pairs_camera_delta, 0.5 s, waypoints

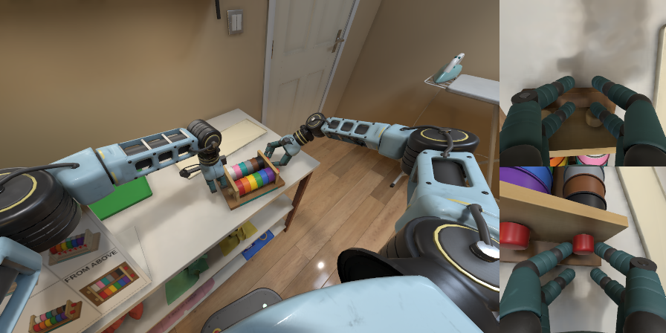R 85 -29 691, -71 52 48, -45 -85 27, 23, tips 19 -19 131, 19 20 131, -19 18 131, -19 -18 131. L -122 62 592, -3 63 78, -48 -69 54, 19, tips 19 18 131, 19 -17 131, -19 -17 131, -19 18 131. Base. Camera 1311, 0 -68 -74

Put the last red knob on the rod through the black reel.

R: position x=+0 y=+0 z=+0 grip=+9 thumb thumb_x=+0 thumb_y=-5 thumb_z=+0 index index_x=+0 index_y=+4 index_z=+0 middle middle_x=+0 middle_y=+4 middle_z=+0 ring ring_x=+0 ring_y=-4 ring_z=+0 | L: position x=+0 y=+0 z=-1 grip=-1 index index_x=+0 index_y=+0 index_z=+0 middle middle_x=+0 middle_y=+0 middle_z=+0 ring ring_x=+0 ring_y=+0 ring_z=+0 | base forward=+0 left=+0 turn_left=+0.0
